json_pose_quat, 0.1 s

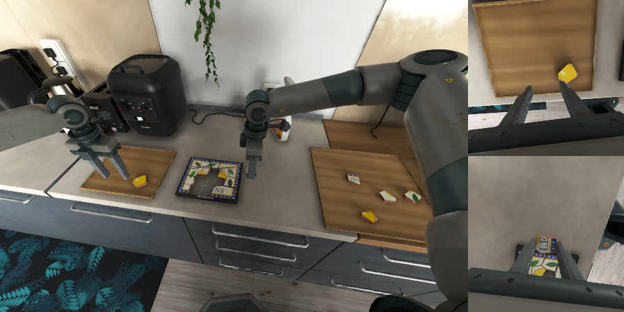R 550 -116 72, 0 0 -100, -98 21 0, 46. L 578 369 72, 0 0 -100, -18 -98 0, 63. Base. Head -6 46. Camera 136 -7 587, 69 -7 -72, -10 -99 0
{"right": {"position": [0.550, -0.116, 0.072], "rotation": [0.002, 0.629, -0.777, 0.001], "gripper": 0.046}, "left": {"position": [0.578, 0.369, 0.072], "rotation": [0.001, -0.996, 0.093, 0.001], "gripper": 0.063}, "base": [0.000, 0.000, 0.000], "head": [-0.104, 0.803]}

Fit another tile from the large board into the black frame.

{"right": {"position": [0.540, -0.029, 0.072], "rotation": [0.002, 0.605, -0.796, 0.000], "gripper": 0.036}, "head": [-0.101, 0.803]}
